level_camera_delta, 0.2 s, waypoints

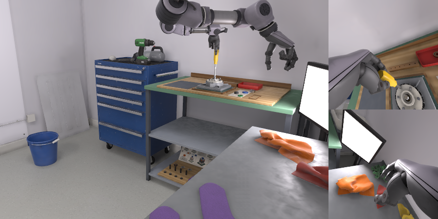R 444 123 1011, 0 100 0, 100 0 -2, 53, tips 15 13 124, 24 81 125, 5 81 126, -11 40 66, -27 38 59. L 370 137 1869, 6 100 -2, -25 -1 -97, 21, tips 13 -25 124, 22 -61 125, 5 -62 124, -12 -43 55, -28 -40 51. Base. Camera 1243, 0 29 96, 100 -1 0

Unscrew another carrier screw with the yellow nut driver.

R500500499500500500501t501499500i500500500m500500500r500500500l500500500 L499503498501439501486t508461483i498519492m500521488r500500500l500500500 B500500500
